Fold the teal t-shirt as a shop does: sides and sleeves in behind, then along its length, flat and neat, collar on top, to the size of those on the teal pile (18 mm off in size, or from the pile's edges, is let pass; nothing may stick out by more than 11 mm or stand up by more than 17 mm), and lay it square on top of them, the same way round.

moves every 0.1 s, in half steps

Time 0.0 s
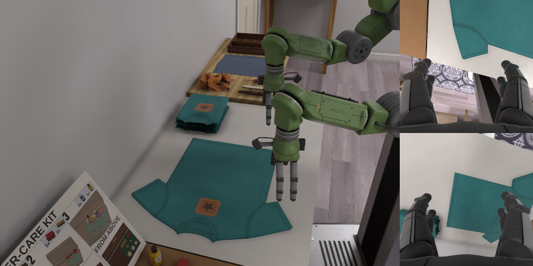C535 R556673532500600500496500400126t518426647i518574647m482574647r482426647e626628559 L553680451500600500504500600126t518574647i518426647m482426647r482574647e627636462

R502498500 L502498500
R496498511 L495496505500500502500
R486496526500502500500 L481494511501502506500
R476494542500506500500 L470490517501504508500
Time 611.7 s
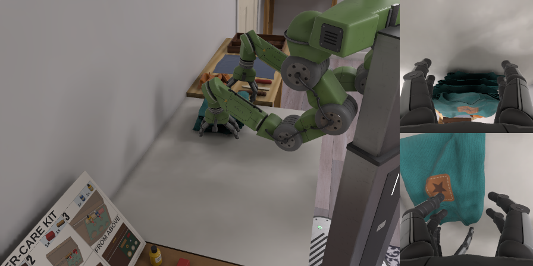C535 R533698602486599502598514484081t518451647i518548647m482549647r482452646e608666575 L510716564506594533401500517126t518574647i518426647m482426647r482574647e569678504

R479494509499500492500
R479494509499500492500
R477494510499500492500
R475494510499500492500
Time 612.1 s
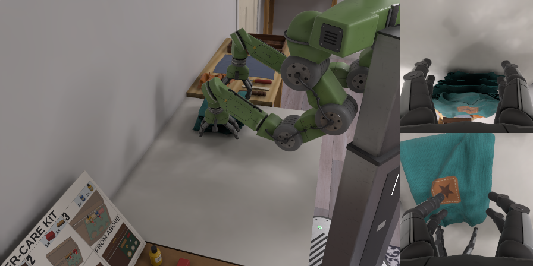C535 R528697604493600501598507483081t518451647i518548647m482549647r482452646e601660578 L510716564506594533401500517126t518574647i518426647m482426647r482574647e569678504

R474494512499500492500
R474496512499500492500
R472498512499502492500
R468500513499502492500
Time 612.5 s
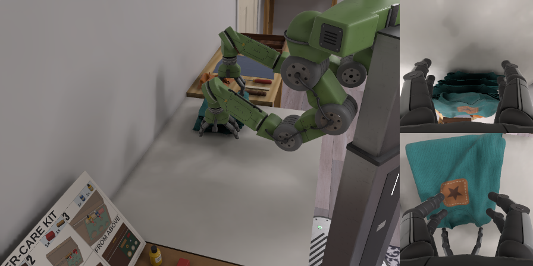C535 R521696607500600500599500483081t518451647i518548647m482549647r482452646e592652581 L510716564506594533401500517126t518574647i518426647m482426647r482574647e569678504

R464502514499500492500
R462502514499500492500
R462504516499500492500
R466506515499500492500
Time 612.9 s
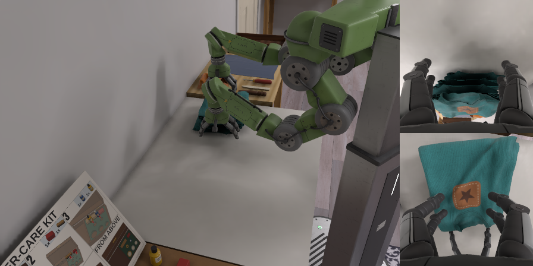C535 R513698610508600498598492483081t518451647i518548647m482549647r482452646e581641585 L510716564506594533401500517126t518574647i518426647m482426647r482574647e569678504

R477506510499500494500
hold
hold
hold
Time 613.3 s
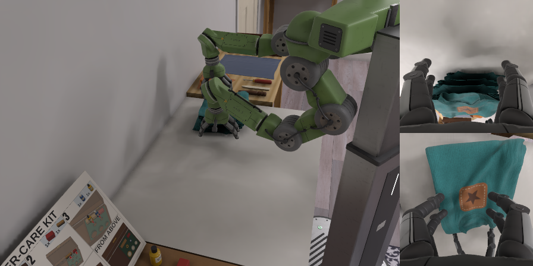C535 R510699611511599498598488483081t518451647i518548647m482549647r482452646e575630586 L510716564506594533401500517126t518574647i518426647m482426647r482574647e569678504

R504498499500500500500
R504498499
Re502504500
hold
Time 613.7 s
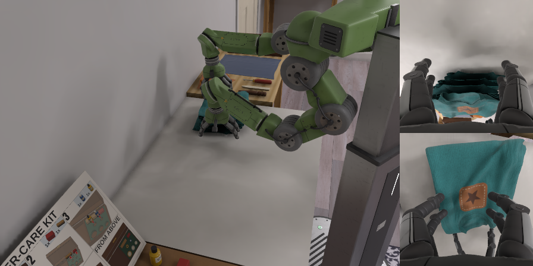C535 R510699611512599498598488483081t518451647i518548647m482549647r482452646e575629586 L510716564506594533401500517126t518574647i518426647m482426647r482574647e569678504

hold
hold
hold
R506492497
R506486497
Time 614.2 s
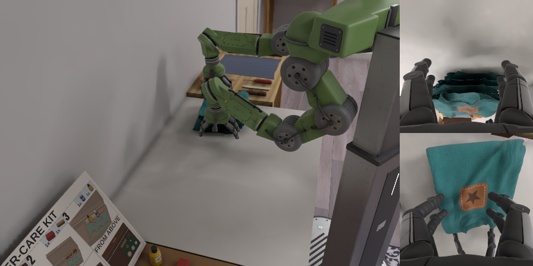C535 R509698611511599498598488483081t518451647i518548647m482549647r482452646e575630586 L510716564506594533401500517126t518574647i518426647m482426647r482574647e569678504

R506482499
R506480499
R506480499
R506482499
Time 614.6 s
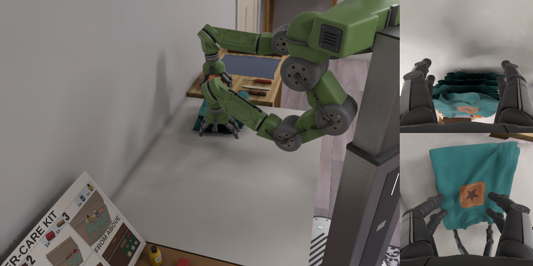C535 R510694611511599498598488483081t518451647i518548647m482549647r482452646e575629586 L510716564506594533401500517126t518574647i518426647m482426647r482574647e569678504

R506482499
R506482499
R506486497
R504490499
